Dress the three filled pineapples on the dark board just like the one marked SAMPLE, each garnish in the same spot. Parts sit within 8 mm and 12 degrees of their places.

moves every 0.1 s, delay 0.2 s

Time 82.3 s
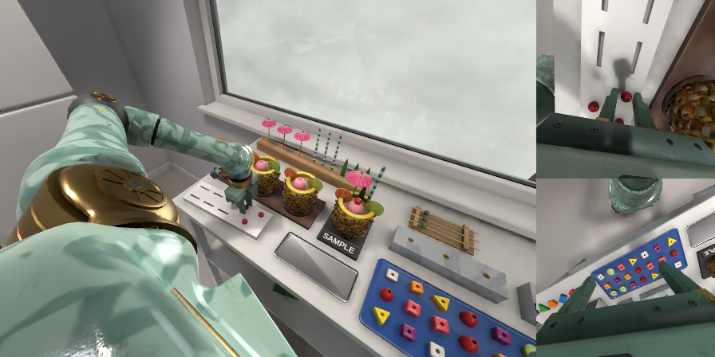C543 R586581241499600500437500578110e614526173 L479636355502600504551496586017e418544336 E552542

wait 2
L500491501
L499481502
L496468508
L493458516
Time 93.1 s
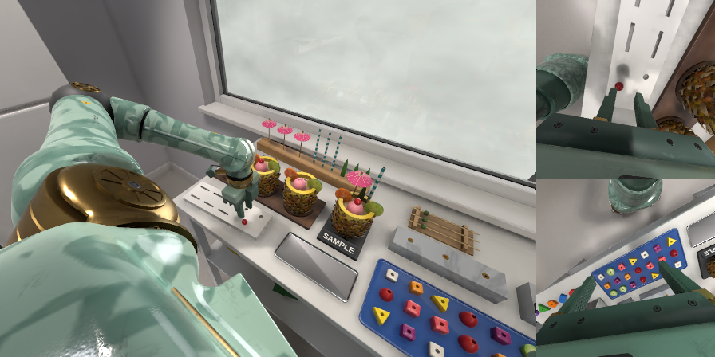C543 R586581241499600500437500578110e614526173 L479627342500600500551499586031e415539334 E552542

hold
hold
hold
hold
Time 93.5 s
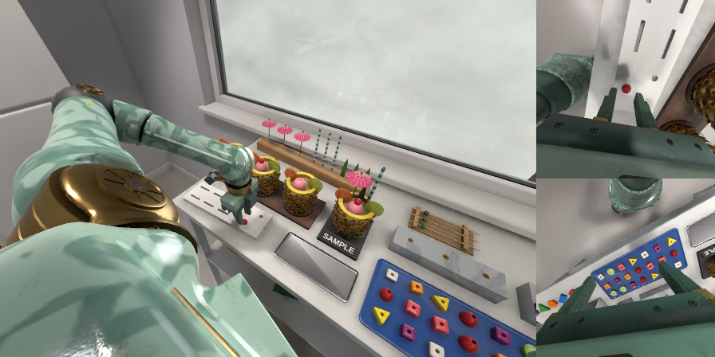C543 R586581241499600500437500578110e614526173 L479629341500600500551500586031e415540334 E552542

L500507501
L500515501
L500518500
L500516500
L499509500
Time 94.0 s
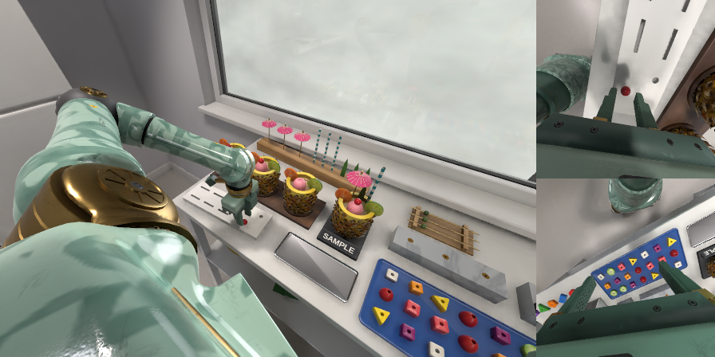C543 R586581241499600500437500578110e614526173 L479633341500600500551500586031e417542335 E552542

hold
hold
L500500500500500500484
hold
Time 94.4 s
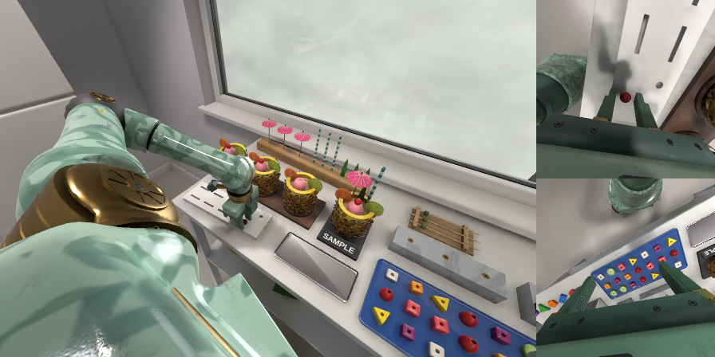C543 R586581241499600500437500578110e614526173 L479636341500600500551500586031e417544336 E552542

hold
hold
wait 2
L500492500
L501482500
